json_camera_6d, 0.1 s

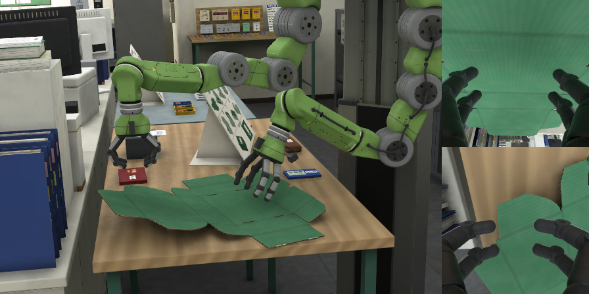R -231 53 1737, 4 97 26, 99 -6 9, 45, tips 18 -31 131, 18 30 131, -18 30 131, -18 -30 131. L 85 112 1734, -42 91 3, 41 22 -88, 100, tips 18 58 147, 18 -58 147, -18 -58 147, -18 58 147. Base. Camera 605, -4 -97 -26
{"right": {"position": [-0.231, 0.053, 1.737], "rotation": [-0.101, -0.255, 0.962, 0.994, -0.061, 0.089], "gripper": 0.045, "thumb": [0.018, -0.031, 0.131], "index": [0.018, 0.030, 0.131], "middle": [-0.018, 0.030, 0.131], "ring": [-0.018, -0.030, 0.131]}, "left": {"position": [0.085, 0.112, 1.734], "rotation": [0.808, 0.362, 0.465, 0.412, 0.218, -0.885], "gripper": 0.100, "thumb": [0.018, 0.058, 0.147], "index": [0.018, -0.058, 0.147], "middle": [-0.018, -0.058, 0.147], "ring": [-0.018, 0.058, 0.147]}, "base": [0.000, 0.000, 0.000]}

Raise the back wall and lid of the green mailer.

{"right": {"position": [-0.231, 0.054, 1.738], "rotation": [-0.101, -0.255, 0.962, 0.994, -0.062, 0.088], "gripper": 0.045, "thumb": [0.018, -0.031, 0.130], "index": [0.018, 0.030, 0.131], "middle": [-0.018, 0.031, 0.131], "ring": [-0.018, -0.030, 0.131]}, "left": {"position": [0.090, 0.135, 1.742], "rotation": [0.736, 0.493, 0.464, 0.412, 0.217, -0.885], "gripper": 0.100, "thumb": [0.018, 0.058, 0.147], "index": [0.018, -0.058, 0.146], "middle": [-0.018, -0.058, 0.147], "ring": [-0.018, 0.057, 0.147]}, "base": [0.000, 0.000, 0.000]}
